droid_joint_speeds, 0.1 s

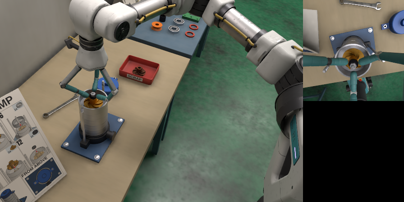R joints 108 36 -91 105 100 -93 -156, 601 -110 949, 0 0 -100, -71 -70 0, 26, tips 0 -20 167, 16 9 167, -17 10 167. Torso joints 263. Base. Camera 328 430 1573, 12 -69 -71, -95 -29 12

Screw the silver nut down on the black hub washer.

[0.00, 0.00, 0.00, 0.00, 0.00, 0.00, 0.00, 0.88, 0.000, 0.052, 0.000, -0.041, -0.021, 0.001, 0.041, -0.020, 0.001, 0.000, 0.000, 0.000, 0.00]
